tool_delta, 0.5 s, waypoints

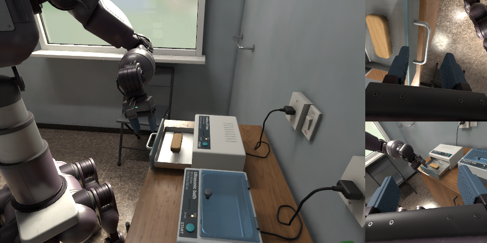R -330 116 231, 69 7 72, 70 18 -69, 94. L -124 393 627, 19 98 -9, -97 20 16, 52. Camera 500, 1 51 86, 100 -2 0

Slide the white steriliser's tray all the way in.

R500500500 L498527558500500500448
